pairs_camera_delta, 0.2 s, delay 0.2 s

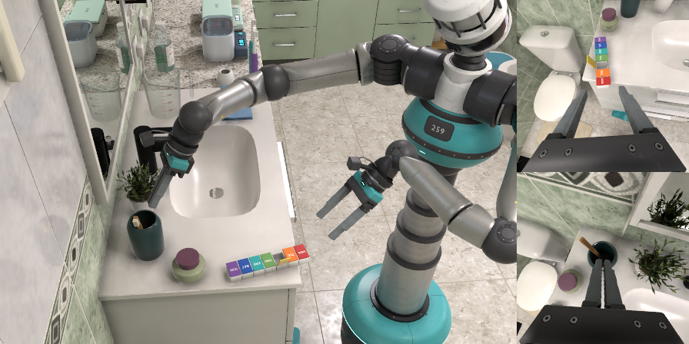R -240 66 1201, -47 80 38, -32 -56 77, 4. L 162 120 1219, -66 69 31, -31 -62 72, 60. Camera 1868, 0 -75 -66

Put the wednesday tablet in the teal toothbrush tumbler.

R: position x=-26 y=+39 z=+24 rotation rx=+0.1 ry=-0.2 rz=+0.2 grip=-4 | L: position x=+0 y=+0 z=+0
